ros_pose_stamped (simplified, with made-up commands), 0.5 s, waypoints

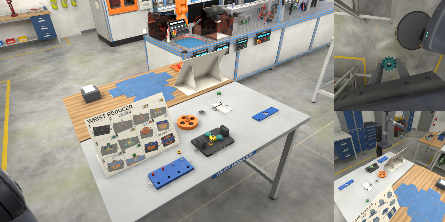R 371 221 231, 0 -1 -100, -87 -50 1, 39. Base. Camera -160 -150 834, 78 -29 -56, -40 -91 -8
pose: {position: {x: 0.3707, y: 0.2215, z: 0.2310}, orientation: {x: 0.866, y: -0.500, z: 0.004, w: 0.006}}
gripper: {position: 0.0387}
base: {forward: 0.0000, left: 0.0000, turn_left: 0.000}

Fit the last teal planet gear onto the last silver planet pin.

pose: {position: {x: 0.3705, y: 0.2208, z: 0.2312}, orientation: {x: 0.866, y: -0.500, z: 0.004, w: 0.006}}
gripper: {position: 0.0000}
base: {forward: -0.0204, left: -0.0523, turn_left: 0.112}
